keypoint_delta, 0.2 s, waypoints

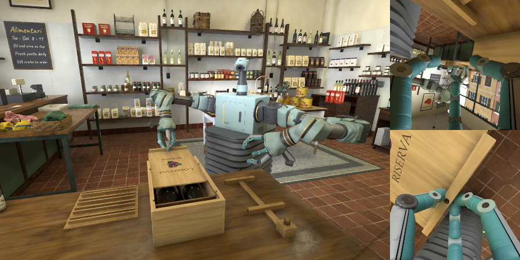R -132 353 935, 8 93 -37, -25 38 89, 6, tips 0 -22 146, 4 3 146, -5 3 145. L 221 309 766, -62 57 53, -18 56 -81, 50, tips 0 33 146, 29 -16 147, -28 -16 147. Base. Camera 1282, 0 27 96, 100 0 0

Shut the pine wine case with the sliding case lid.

R513502454508483467497507507t500530482i467480467m532482469 L500500500499502496501497504t500500500i500500500m500500500 B500500500
